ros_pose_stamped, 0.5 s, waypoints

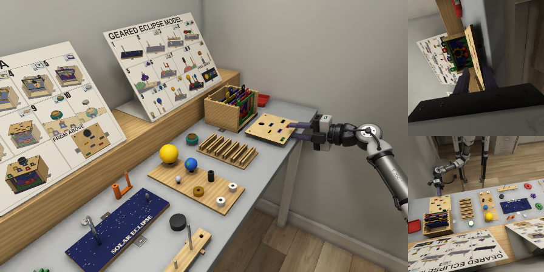R 664 -275 777, 96 15 -21, -21 -3 -98, 30. Base. Camera 348 462 1260, 60 -58 -55, -71 -70 -4
pose: {position: {x: 0.6644, y: -0.2746, z: 0.7773}, orientation: {x: -0.592, y: 0.506, z: -0.407, w: 0.477}}
gripper: {position: 0.0297}
base: {forward: 0.0000, left: 0.0000, turn_left: 0.000}

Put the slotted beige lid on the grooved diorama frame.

pose: {position: {x: 0.6682, y: -0.2743, z: 0.7772}, orientation: {x: -0.593, y: 0.501, z: -0.408, w: 0.480}}
gripper: {position: 0.0000}
